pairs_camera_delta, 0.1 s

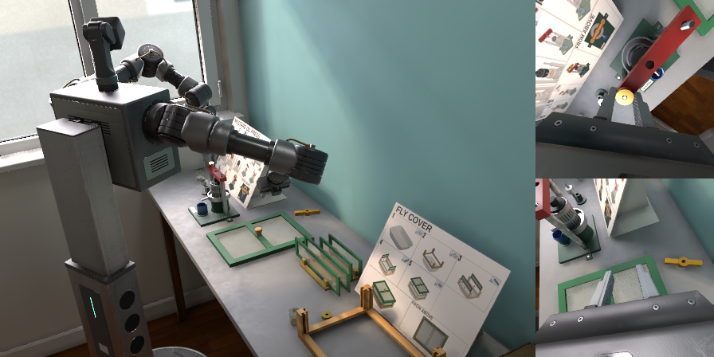R 6 55 1965, -16 43 89, 94 -20 27, 40. L -233 -65 2149, 8 91 41, -64 36 -68, 30. Base. Camera 1002, -7 -91 -41

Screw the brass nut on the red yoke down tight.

R: position x=+0 y=+0 z=+0 | L: position x=+0 y=+0 z=+0 rotation rx=+0.4 ry=+4.2 rz=+1.8 grip=-11 | base forward=+0 left=+0 turn_left=+0.0
